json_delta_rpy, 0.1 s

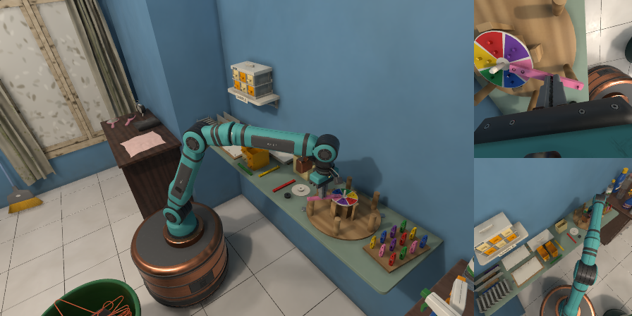R 862 -183 967, 0 0 -100, -74 -67 0, 4. Base. Camera 754 -1035 1718, -22 81 -55, 98 19 -11

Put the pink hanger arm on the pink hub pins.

{"arm": {"position": {"x": 0.2, "y": -0.2, "z": -0.5}, "grip": 0.17}}
